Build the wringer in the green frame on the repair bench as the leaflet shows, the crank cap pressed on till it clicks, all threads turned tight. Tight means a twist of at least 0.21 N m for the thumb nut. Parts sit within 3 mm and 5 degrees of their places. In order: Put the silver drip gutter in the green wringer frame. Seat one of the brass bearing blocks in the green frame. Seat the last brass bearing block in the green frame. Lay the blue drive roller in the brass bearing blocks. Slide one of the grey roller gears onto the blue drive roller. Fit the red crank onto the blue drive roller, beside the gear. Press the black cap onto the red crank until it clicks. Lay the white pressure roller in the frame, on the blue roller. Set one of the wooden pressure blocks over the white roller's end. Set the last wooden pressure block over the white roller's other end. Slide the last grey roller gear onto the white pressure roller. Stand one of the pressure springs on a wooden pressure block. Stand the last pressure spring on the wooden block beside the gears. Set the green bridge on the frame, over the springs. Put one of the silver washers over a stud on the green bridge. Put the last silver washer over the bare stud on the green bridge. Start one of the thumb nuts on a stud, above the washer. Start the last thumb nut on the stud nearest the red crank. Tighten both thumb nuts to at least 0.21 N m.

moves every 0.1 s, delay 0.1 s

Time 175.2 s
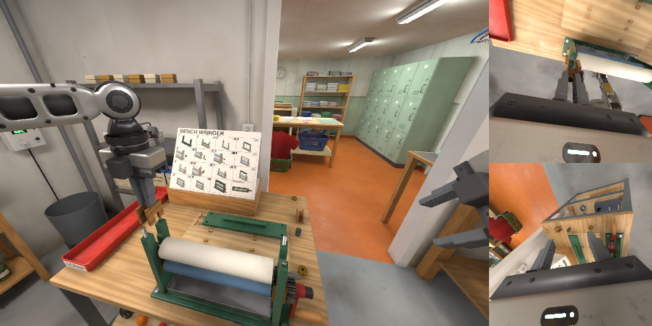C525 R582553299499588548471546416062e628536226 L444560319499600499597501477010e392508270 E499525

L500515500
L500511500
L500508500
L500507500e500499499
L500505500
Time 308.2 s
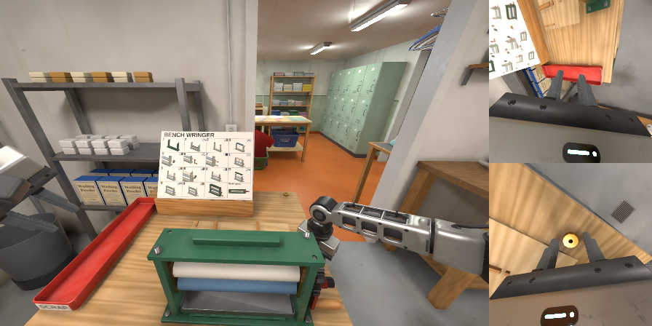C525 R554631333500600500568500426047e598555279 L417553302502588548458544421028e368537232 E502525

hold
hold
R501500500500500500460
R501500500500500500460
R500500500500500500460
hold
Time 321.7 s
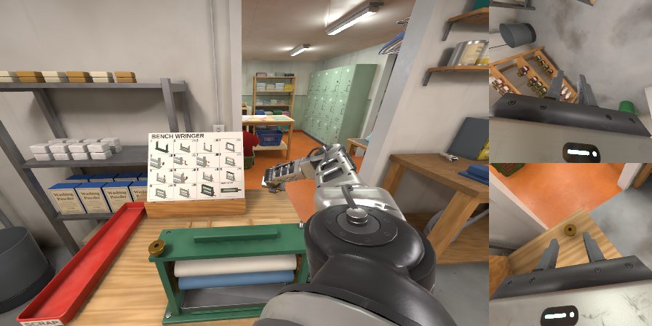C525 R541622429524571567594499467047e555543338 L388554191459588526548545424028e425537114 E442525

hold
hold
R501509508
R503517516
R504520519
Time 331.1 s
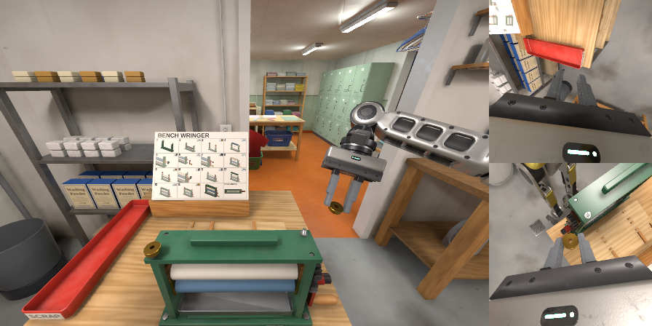C525 R545559317460580455417489554029e608531285 L398553277489588547481545413028e371537196 E487525

R479510497486516500500
R492513499492509500500
R499509500
R501503500499501500500
hold
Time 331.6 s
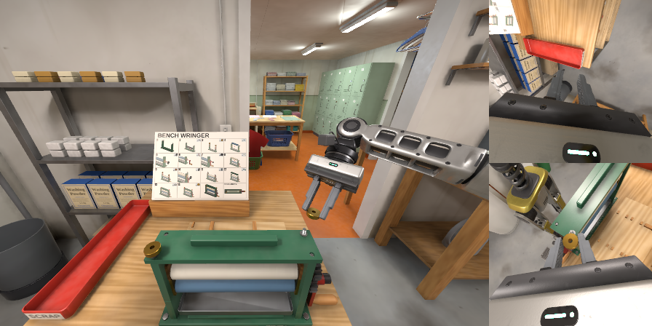C525 R537563316450571450430500571029e608534286 L398553277489588547481545413028e370537196 E487525

hold
hold
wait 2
R492500493500500501500
R485501487e500497500
R486504487
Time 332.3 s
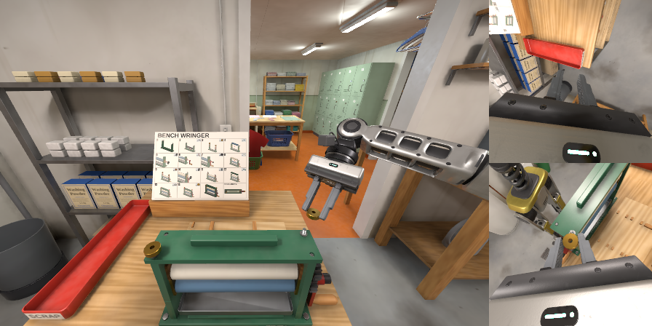C525 R536564315449570450430500571029e608534285 L398553277489588547481545413028e370537196 E487525

R490506491
R495509495
R498509499
R500510500
R501509500
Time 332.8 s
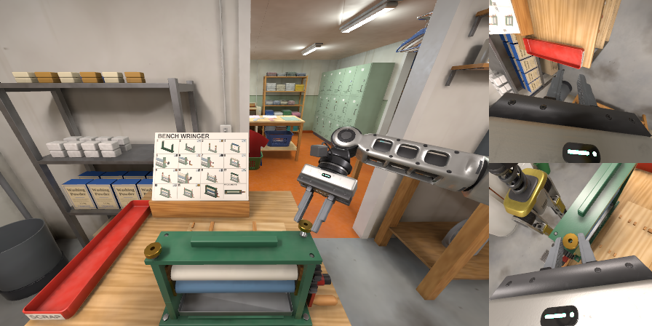C525 R531568310449570450430500571029e608535285 L398554277489588547481545413028e371537196 E487525

R501506500
R500502500
hold
hold
R500501500500500500512
hold
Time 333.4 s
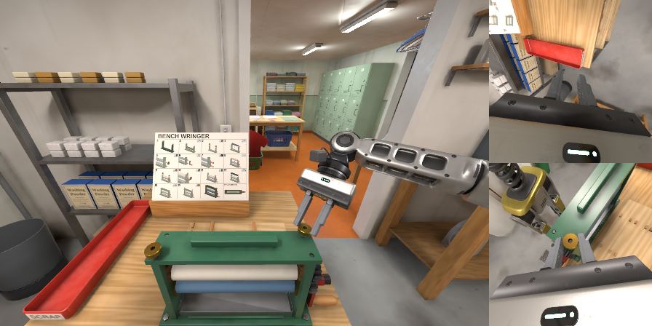C525 R532570311449570450430500571029e608535285 L398554277489588547481545413028e371537196 E487525

hold
hold
R502496502
R507489507
R511485511505495502500
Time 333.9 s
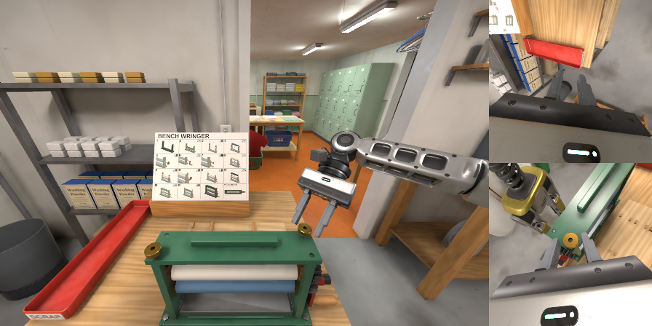C525 R533568312449570450430500571041e608535285 L398554277489588547481545413028e371537196 E487525

R511486511513486505500
R507490507521477507500
R502492502526471508500
R499494498527467507500
R497496497527466506500e497492502
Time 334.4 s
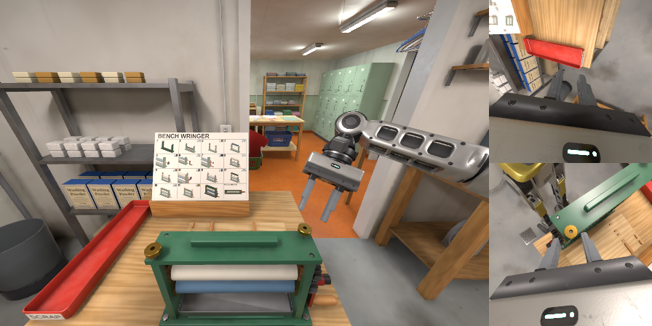C525 R536563315460582460409470530041e607533286 L398554277489588547481545413028e371537196 E487525

R497498497525464506500
R497498497523463505500
R497497497522462503500
R497498497521462501500
R496498496520461500500
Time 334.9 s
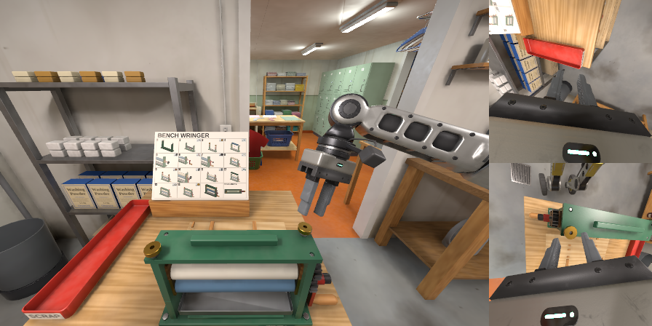C525 R534561313476594476419467452041e605530288 L398553277489588547481545413028e370537196 E487525

R497498496518460498500
R497498496516459497500e491492507
R496499496514460496500
R497501497512463495500
R498504499510468495500
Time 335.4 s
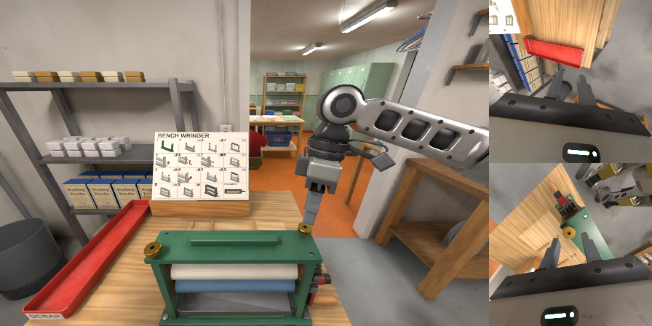C525 R532561311493600494474492404041e601528292 L398553277489588547481545413028e371537196 E487525

R500506500507476495500
R500505500504485496500
R500503500502492498500
hold
hold
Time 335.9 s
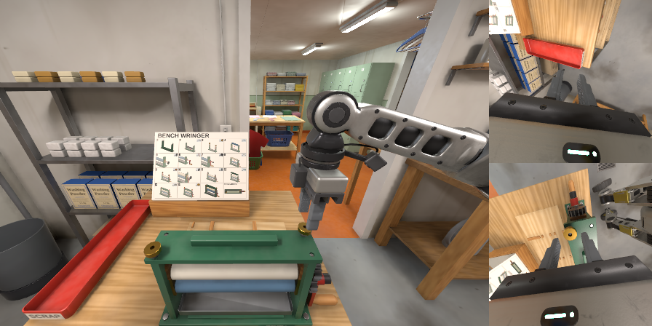C525 R532563311500600500500500400041e599528293 L398553277489588547481545413028e371537196 E487525

hold
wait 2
R500511501
R500521502
R500521501
R500515500
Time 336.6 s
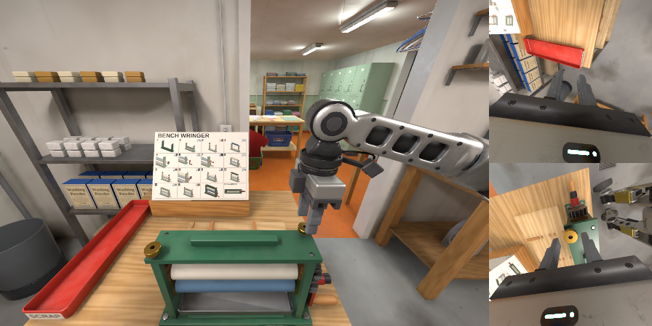C525 R532568311500600500499500400041e600531293 L398553277489588547481545413028e370537196 E487525

R500508499
hold
hold
R500500500500500500460
hold
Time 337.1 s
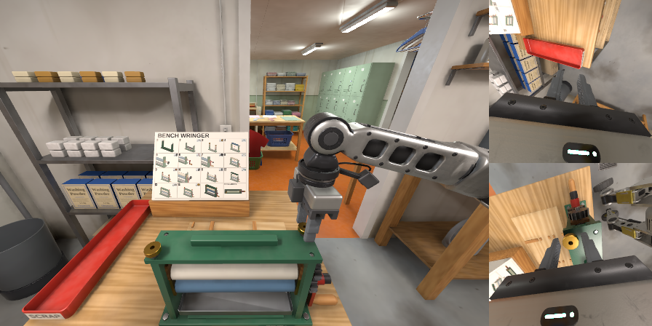C525 R532571311500600500499500400040e600532293 L398553277489588547481545413028e370537196 E487525

hold
hold
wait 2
L513500506499494497500
L528499512497487493500
L542499517494479488500
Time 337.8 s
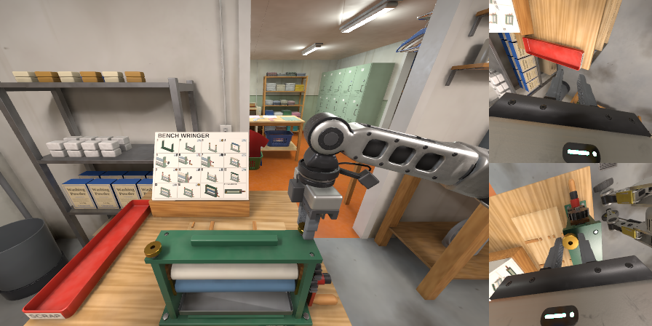C525 R532571311500600500499500400029e600532293 L404553280489589544491544410028e370532203 E487525

L549498520492471484514
L553498522491465483500e512459566
L554498521490461484500e520460564
L553499520489459486500e527465561
L553501520489459487500e532472556
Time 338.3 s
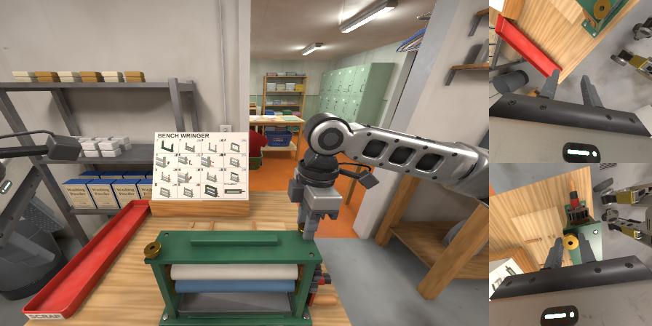C525 R532571311500600500499500400029e600532293 L432552290494597522558521421042e378512236 E487525

L553503521489460489500e536478552
L550506520490463492500e538483546
L538515515491470495500
L524523509493478496500
L511522504496486497500
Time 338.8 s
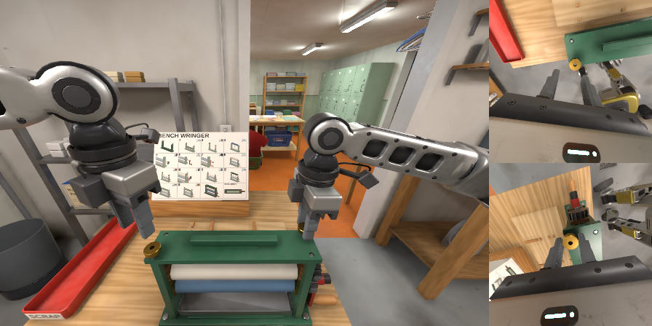C525 R532571311500600500499500400029e600532293 L454558299499600502594502467042e394505258 E487525

L503516501498493499500
L500508500500497500500
L500502500
hold
hold
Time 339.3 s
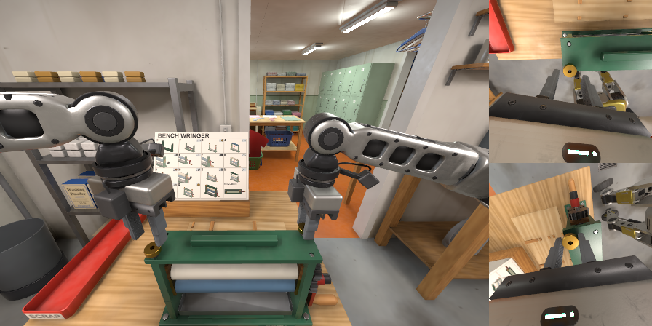C525 R532571311500600500499500400029e600532293 L455562299500600500597500474042e395507260 E487525

hold
L499511500
L499521500
L499521499
L500515499
L500508500
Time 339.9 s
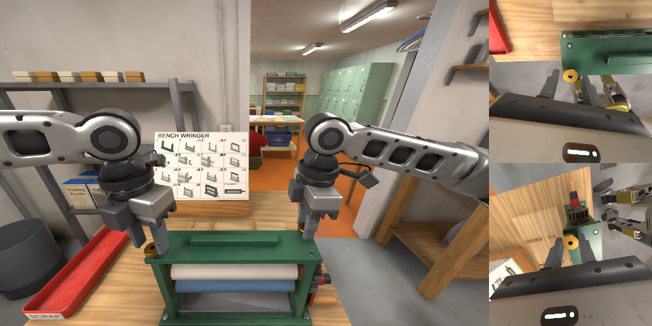C525 R532571311500600500499500400029e600532293 L455569299500600500596500474042e394510260 E487525

hold
hold
L500500500500500499460
L500500500500500499460
L500500500500500500466
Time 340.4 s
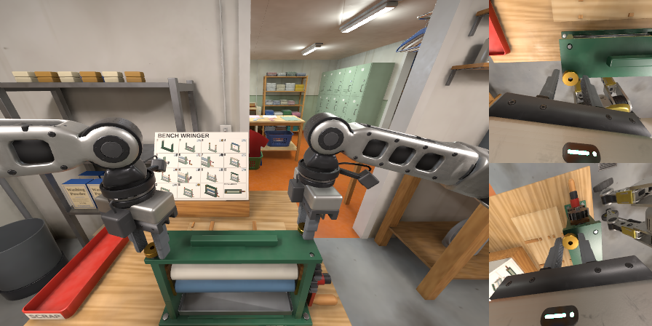C525 R532571311500600500499500400029e600532293 L455571299501600500596500474029e393511260 E487525

hold
hold
hold
R500500501500524500500 L500500500500523500500e500500500
R500500501500547500500 L500500500500545500500
R500500501500557500500e500494499 L500500500500553500500
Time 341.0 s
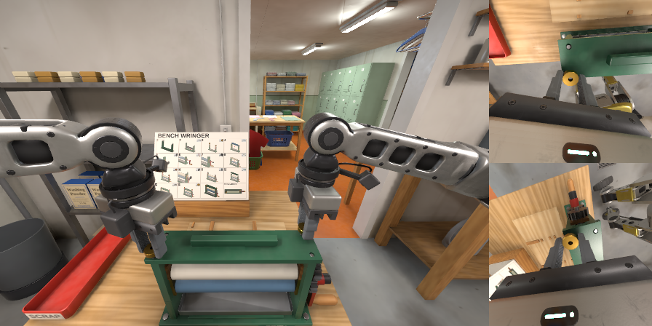C525 R532571311500600500486500401029e600531293 L455571299500600500592500462029e393511261 E487525

R500500501500558500500 L500500500500554500500
R500500501500558500500 L500500500500554500500e499507502
R500500501500558500500 L500500500500554500500
R500500501500558500500 L500500500500554500500
R500500501500558500500e501495499 L500500500500554500500e499507502
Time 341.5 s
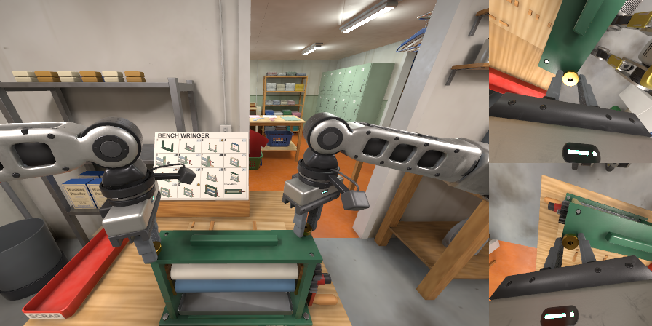C525 R532571311500600500407500463029e600529292 L455571299500600500518500402029e393515262 E487525

R500500501500558500500 L500500500500554500500
R500500501501558500500 L500500500500554500500
R500500501501558500500 L500500500500554500500e499505501
R500500501500558500500 L500500500500554500500
R500500501500558500500 L500500500500554499500
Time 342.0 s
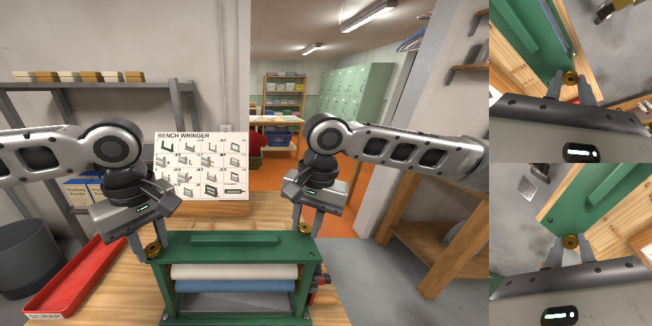C525 R532571311500600500430500571029e601528292 L455571299500600500421500439029e392520263 E487525

R500500501500554500510e501494498 L500500499500554499500
R500500501500534500508 L500500499500554500500e499505501
R500500501500508500500 L500500499500554500500
R500500500501478500500 L500500499500554499500
R500500499501454500500 L500500499500550499510e499505500
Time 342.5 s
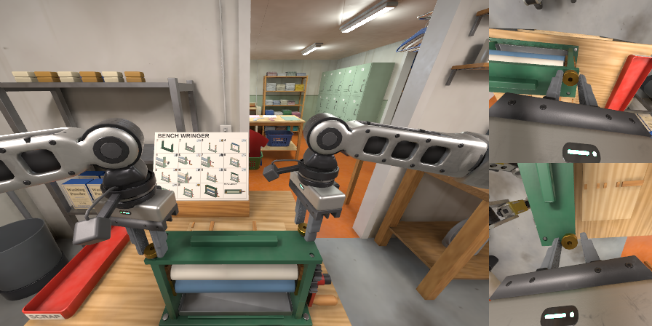C525 R532572311500600500478500598037e601527291 L455571299500600500406500534029e392524264 E487525

R500500499500443500500 L500500499500532500508
R500500500500441500500 L500500500500508500500
R500500501500441500500 L500500501500478500500
R500500500500441500500 L500500501500454500500
R500500499500441499500e499501501 L500500500500443500500e500492498
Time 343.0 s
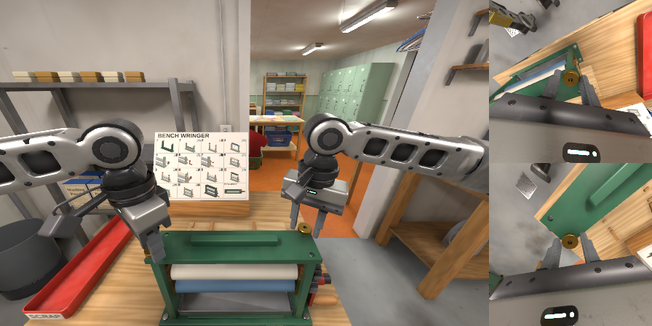C525 R532571311500600500405500530037e601529292 L455571299500600500412500548037e392524264 E487525

R500500500500441500500 L500500500500441500500
R500500500500441500500 L500500500500441500500
R500500500500441500500 L500500500500441500500e501491498
R500500500500441500500 L500500500500441500500
R500500500500441500500e501501500 L500499500500441500500
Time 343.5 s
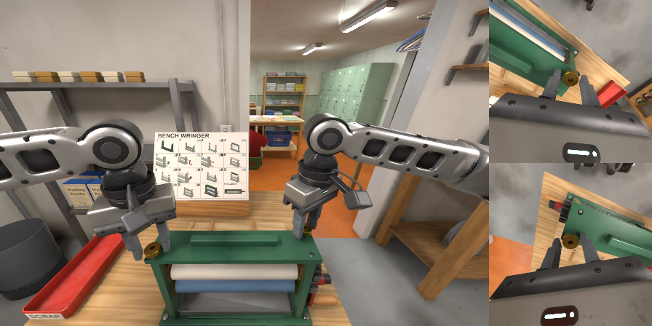C525 R532571311500600500422500437037e600530292 L455571299500600500412500453037e392521263 E487525

R500500500500441500500 L500500500500441500500
R500500500501441500500 L500500500500441500500e501492498
R500500500500442500500 L500500500500441500500
R500500500500442500500 L500500500500441500500e502491498
R500500500500441500500 L500500500499441500500
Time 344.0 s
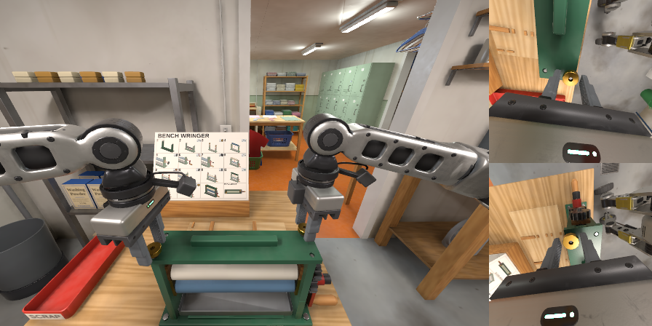C525 R532571311500600500530500405037e600532293 L455571299500600500512500401037e392516262 E487525

R500500500500441500500e500501500 L500500500499442500500e502490497
R500500500500441500500 L500500500500442500500
R500500500500441500500 L500500500500441500500
R500500500500441500500 L500500500500441500500e502490497
R500500500500441500500 L500500500500441500500
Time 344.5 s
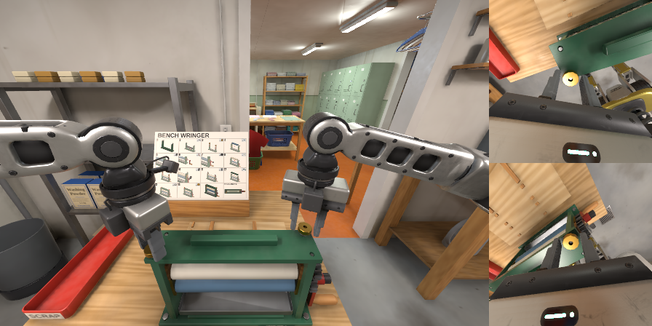C525 R532571311500600500598500483037e600534294 L454571299500600500593500464037e394510260 E487525

R501500500500441500500e500501500 L501499500500441500500
R500500500500445500463 L500500500500441500500
R500500500500466501500 L500500500500441500500e503488496
R501500500500491500500 L500500499500441500500
R501500500500522500500 L501499500500441500500e505487496
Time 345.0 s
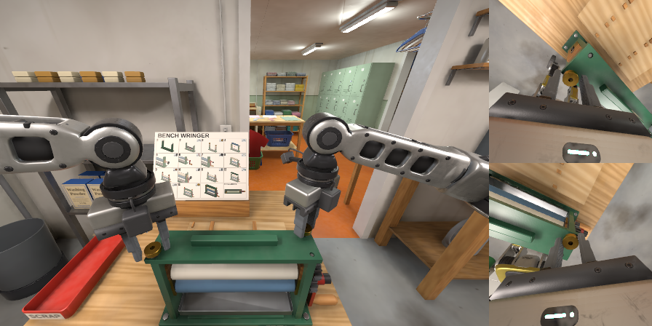C525 R532571311500600500579500561029e600535294 L455571299500600500581500558037e395506259 E487525

R501500500500546500500 L500500500500446500463
R501500500500558500500 L500500500500466500500
R500500500500559500500e500494499 L500500500500491499500
R500500500500559500500 L500500500500522499500e498503501
R500500500500559500500 L500500500500546500500
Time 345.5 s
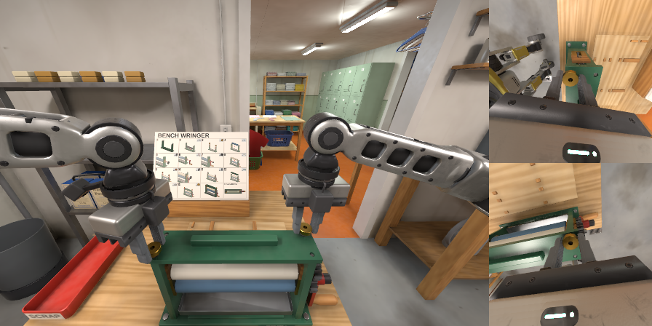C525 R532571311500600500598500479029e600532293 L455571299500600500526500596029e396502258 E487525

R500500500500559500500 L501500500500557500500
R500500500500559500500 L500500500500559500500e496512503
R500500500500559500500 L500500499500559500500
R499500500500559500500 L500500499500559500500
R499500501500559500500 L500500499500559500500e497509503
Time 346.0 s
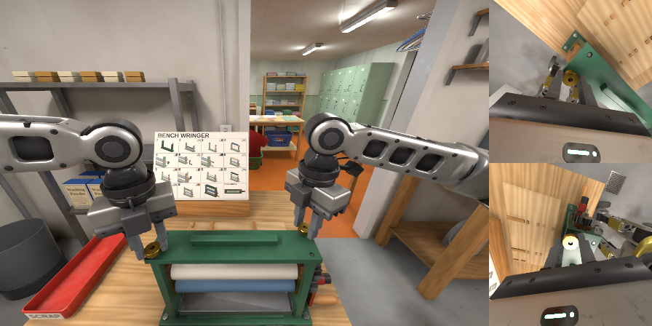C525 R532571311500600500527500404029e600532293 L455571299500600500597500525029e394509260 E487525

R499500501500559500500 L500500499500559500500
R499500501500559500500e501494499 L500500499500559500500
R499500501500559500500 L500500500499559500500
R499500501500559501500 L500500500500559500500e499508502
R499500502500559501500 L500500500500559500500
